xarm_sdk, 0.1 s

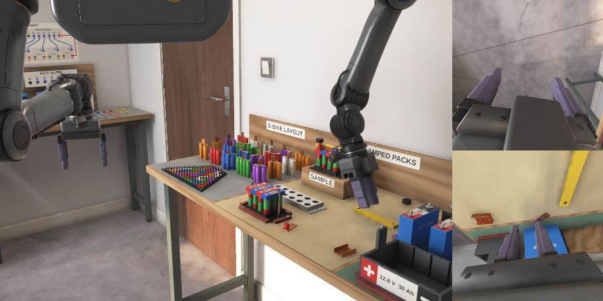R 31 -538 94, -34 -17 -92, 44 -90 0, 28. L 261 186 184, 0 0 -100, 0 -100 0, 94. Base. Camera -907 2 523, 95 -17 -27, -18 -98 -2
right.set_servo_cartesian([30.6, -537.8, 93.9, 179.9, 22.5, 26.3])
right.set_gripper_position(257)
left.set_servo_cartesian([260.9, 186.4, 184.3, 180.0, 0.0, 0.0])
left.set_gripper_position(850)
base.move(0.0, 0.0, 0.0)

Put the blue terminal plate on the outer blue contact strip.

right.set_servo_cartesian([-4.2, -571.4, 72.7, 180.0, 22.1, 26.9])
left.set_servo_cartesian([260.7, 186.7, 184.5, 180.0, 0.0, 0.0])
